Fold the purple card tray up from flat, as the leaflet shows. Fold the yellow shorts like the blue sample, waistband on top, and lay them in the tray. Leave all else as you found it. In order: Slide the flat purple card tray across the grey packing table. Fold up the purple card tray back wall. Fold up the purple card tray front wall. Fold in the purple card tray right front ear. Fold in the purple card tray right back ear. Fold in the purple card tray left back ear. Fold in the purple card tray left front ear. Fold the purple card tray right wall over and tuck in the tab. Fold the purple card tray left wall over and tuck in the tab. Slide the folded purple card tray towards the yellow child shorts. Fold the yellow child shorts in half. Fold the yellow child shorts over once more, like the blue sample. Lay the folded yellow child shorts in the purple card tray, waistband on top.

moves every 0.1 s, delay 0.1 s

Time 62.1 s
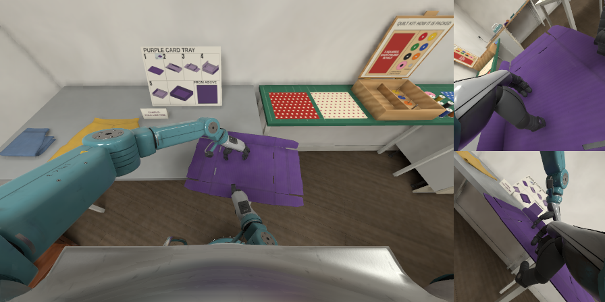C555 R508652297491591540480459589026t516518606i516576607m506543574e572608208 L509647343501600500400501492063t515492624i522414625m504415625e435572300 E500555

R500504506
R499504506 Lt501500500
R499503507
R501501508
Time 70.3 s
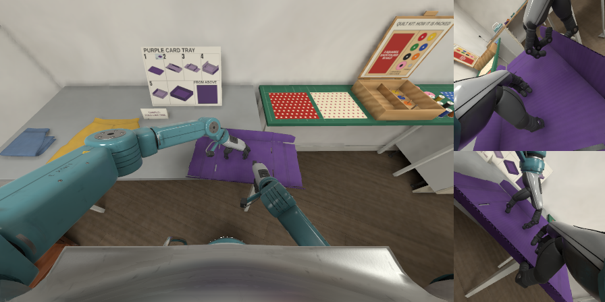C555 R528643316500598519497481598027t516517607i516576607m506543574e575612227 L510647344501600501400501491064t512492624i521414625m503413625e436573300 E500555

R500499512496500500500 Lt501498500m502499501
R501500513497500500500
R501501513 Lt501498500m502500501
R501502513498500500500 Lt502498500
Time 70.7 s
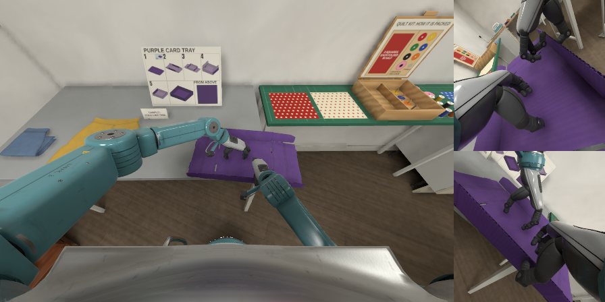C555 R529643320500599513498487599025t516519606i516576607m506543574e573612233 L510647344501600501400501491064t513492624i521414625m504413625e436573300 E500555

R501504512497500500500t500501499 Lm501500500
R501505511 Lt503498500
R501506510498501500500 Lm501501500
R501506509t500500499 Lt503498501
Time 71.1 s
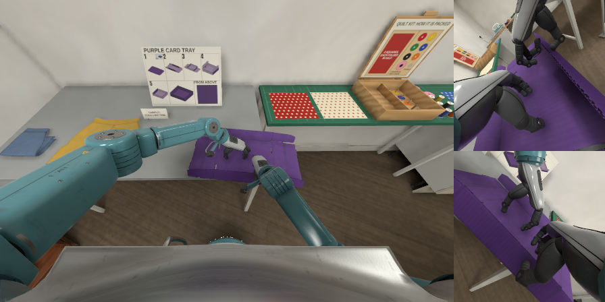C555 R529644323500599511497489599025t516519606i516576607m506543574e573612236 L510647344501600501400501491064t513492624i521414625m504413625e437573300 E500555

R501506507499500500500 Lt504498501
hold
Rt500499500 Lt505498501
Li499500500m500502501
